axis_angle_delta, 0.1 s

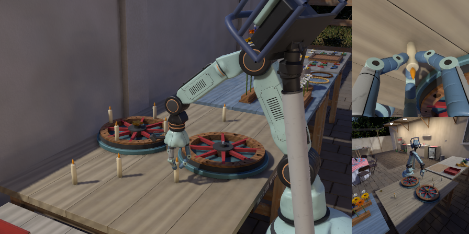R 414 -1 75, 1 1 -100, 0 -100 -1, 15, tips 0 -12 146, 15 9 146, -15 9 146. Base. Camera -212 1168 753, 45 -83 -34, -88 -48 1

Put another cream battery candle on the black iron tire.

position: -0.1 -0.1 0.3; gripper: 0.0; thumb: 0.0 0.8 -0.4; index: -1.1 -0.7 -0.5; middle: 1.0 -0.6 -0.5
